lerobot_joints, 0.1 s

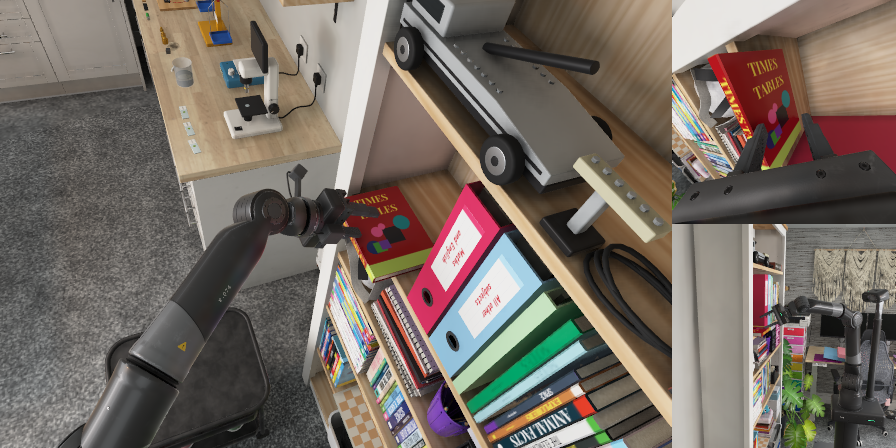R joints 25 3 -23 79 -47 54 -34, 363 -525 1415, 1 -89 -45, 0 -45 89, 50. Camera -65 -210 2067, 53 -32 -79, -37 -92 12
{"j1.pos": 24.8, "j2.pos": 3.0, "j3.pos": -23.0, "j4.pos": 78.8, "j5.pos": -46.7, "j6.pos": 53.7, "j7.pos": -34.4, "grip.pos": 45}

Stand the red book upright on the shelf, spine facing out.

{"j1.pos": 23.2, "j2.pos": 1.1, "j3.pos": -22.3, "j4.pos": 81.8, "j5.pos": -51.3, "j6.pos": 53.4, "j7.pos": -30.4, "grip.pos": 45}
